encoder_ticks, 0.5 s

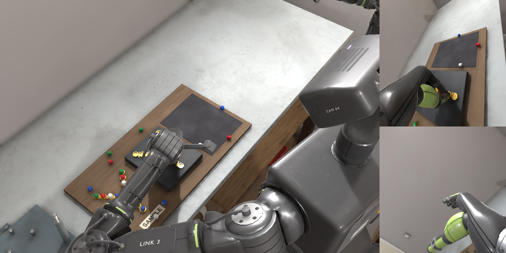R joints 40 36 34 133 -97 85 -86, 368 -256 488, 30 95 6, 95 -30 7, 96, tips 15 -12 123, 21 106 124, 4 106 125, -13 107 122, -28 104 102. L joints 61 50 -75 124 49 -63 37, 420 100 59, 1 0 -100, -78 63 -1, 0, tips 15 -39 125, 18 -49 125, 7 -43 67, -10 -40 59, -21 -40 54. Torso joints 383. Camera -157 536 1093, 48 -41 -78, -65 -76 0
2507,2455,2438,3565,945,3015,1069,96,15,-12,123,21,106,124,4,106,125,-13,107,122,-28,104,102,2745,2617,1194,3461,2608,1335,2465,0,15,-39,125,18,-49,125,7,-43,67,-10,-40,59,-21,-40,54,383

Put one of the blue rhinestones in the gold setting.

2507,2456,2439,3565,945,3015,1069,96,15,-12,123,21,106,124,4,106,125,-13,107,122,-28,104,102,2658,2818,1263,3580,2638,1439,2604,10,15,-29,125,15,-65,126,6,-43,74,-10,-40,63,-21,-39,57,384
